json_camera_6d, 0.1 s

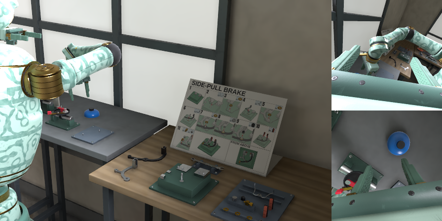R -394 -67 1999, 6 87 49, 93 -23 30, 62. L -578 -318 1886, 98 16 -15, -19 25 -95, 110. Base. Camera 1647, 2 -93 -37
{"right": {"position": [-0.394, -0.067, 1.999], "rotation": [-0.368, -0.442, 0.818, 0.928, -0.227, 0.295], "gripper": 0.062}, "left": {"position": [-0.578, -0.318, 1.886], "rotation": [0.113, -0.955, -0.275, -0.186, 0.251, -0.950], "gripper": 0.110}, "base": [0.000, 0.000, 0.000]}

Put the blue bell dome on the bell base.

{"right": {"position": [-0.383, -0.065, 2.012], "rotation": [-0.501, -0.397, 0.769, 0.865, -0.263, 0.428], "gripper": 0.062}, "left": {"position": [-0.578, -0.318, 1.886], "rotation": [0.113, -0.955, -0.275, -0.187, 0.252, -0.950], "gripper": 0.110}, "base": [0.000, 0.000, 0.000]}
